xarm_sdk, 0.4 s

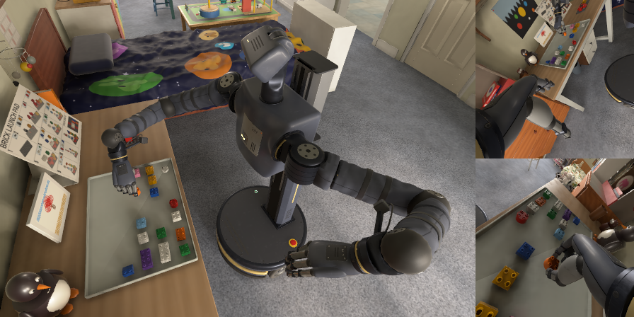R 556 -137 56, 0 0 -100, 12 99 0, 14, tips 15 26 124, 15 66 125, 7 44 69, -10 40 61, -21 39 55. L 223 470 284, 0 0 -100, -71 70 0, 96, tips 15 12 123, 21 -106 124, 4 -106 125, -13 -107 122, -28 -104 102. Base. Camera 499 571 902, -33 -58 -74, -88 48 2
right.set_servo_cartesian([556.0, -137.1, 56.0, -179.8, 0.2, 172.9])
right.set_gripper_position(121)
right.move_thumb(15.5, 26.1, 123.8)
right.move_index(15.1, 65.9, 124.7)
right.move_middle(6.7, 43.7, 69.5)
right.move_ring(-9.5, 40.3, 61.1)
right.move_little(-20.6, 39.4, 55.2)
left.set_servo_cartesian([222.7, 470.2, 283.8, -179.8, -0.1, -134.8])
left.set_gripper_position(850)
left.move_thumb(15.1, 12.0, 123.1)
left.move_index(21.1, -105.7, 124.2)
left.move_middle(4.0, -106.2, 125.3)
left.move_ring(-12.5, -106.9, 121.5)
left.move_little(-28.1, -104.4, 102.2)
base.move(0.0, 0.0, 0.0)

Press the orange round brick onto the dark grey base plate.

right.set_servo_cartesian([537.0, -224.4, 85.1, -179.8, 0.2, 172.9])
right.set_gripper_position(2)
right.move_thumb(19.3, 60.5, 109.8)
right.move_index(21.1, 32.7, 109.7)
right.move_middle(6.7, 43.7, 65.0)
right.move_ring(-9.5, 40.3, 58.2)
right.move_little(-20.6, 39.7, 52.7)
left.set_servo_cartesian([222.4, 469.9, 284.0, -179.8, 0.0, -134.8])
